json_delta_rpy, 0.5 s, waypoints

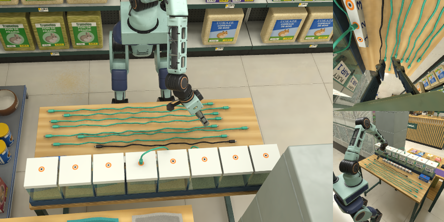R 541 229 918, 5 47 -88, -92 -33 -23, 24. Camera 1407 -89 2280, -56 10 -82, 9 99 6

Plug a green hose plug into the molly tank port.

{"arm": {"position": {"x": 23.7, "y": 31.4, "z": -45.4}, "rotation": {"roll": 14.9, "pitch": 18.8, "yaw": -14.9}}}
